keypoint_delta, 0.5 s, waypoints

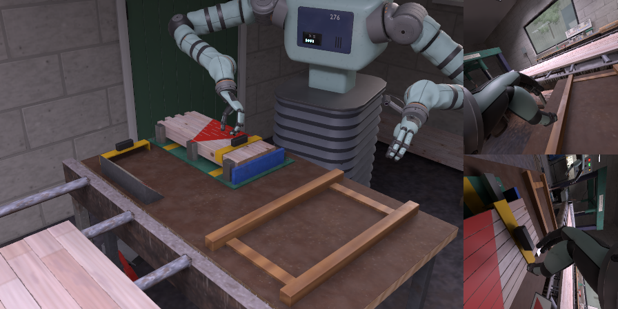R -6 588 1340, -30 89 -33, 67 -4 -74, 34, tips 12 16 104, 18 63 105, 4 62 105. L 400 527 1056, -46 83 -30, 13 40 91, 51, tips 13 -8 104, 18 -71 105, 4 -71 105. Base. Camera 705, 0 45 89, 100 -1 0

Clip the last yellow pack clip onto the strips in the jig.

R300508528490499509509501494t500494500i500505500m500506500 L499500500500498497501501505t500500500i500500500m500500500 B500500500
